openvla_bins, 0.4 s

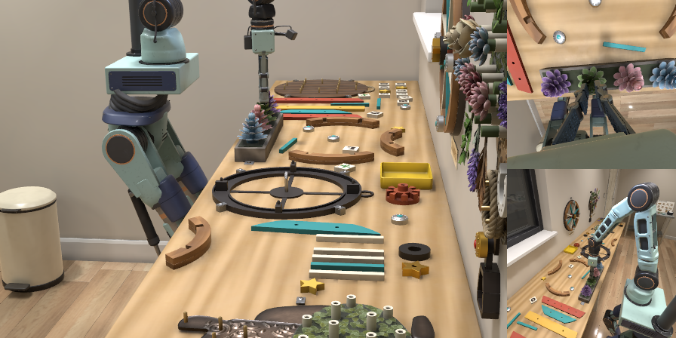R 29 -209 2228, 3 96 29, 4 29 -96, 16. Base. Camera 1368, -3 -96 -29

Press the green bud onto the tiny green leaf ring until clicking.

127 129 128 128 128 128 19 128 128 128
